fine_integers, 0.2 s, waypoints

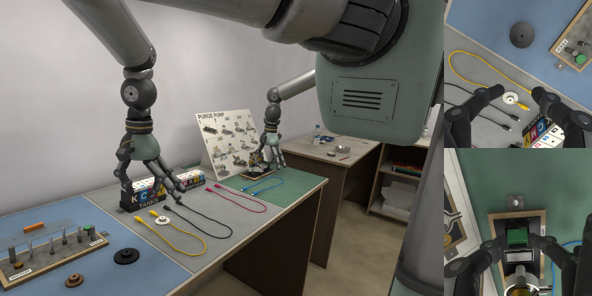R 532 -462 48, 1 2 -100, -100 1 -1, 21, tips 0 -21 144, 23 87 142, 0 18 146, -23 79 145. L 462 281 145, 0 0 -100, 88 48 0, 33, tips 0 26 145, 23 -103 129, 0 -25 147, -23 -101 130. Base. Camera -55 627 427, 60 -76 -26, -77 -63 7
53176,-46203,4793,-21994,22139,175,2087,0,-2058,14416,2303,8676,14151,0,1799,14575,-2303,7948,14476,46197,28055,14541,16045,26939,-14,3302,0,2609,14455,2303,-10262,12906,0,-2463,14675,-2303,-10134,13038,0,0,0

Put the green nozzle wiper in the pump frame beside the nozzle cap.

53176,-46203,4793,-21991,22136,169,2432,0,-2275,14432,2303,8814,14091,0,1978,14573,-2303,7914,14492,46207,28115,14522,15878,27037,36,3359,0,2623,14450,2303,-10266,12901,0,-2482,14673,-2303,-10294,12884,-6,-20,0
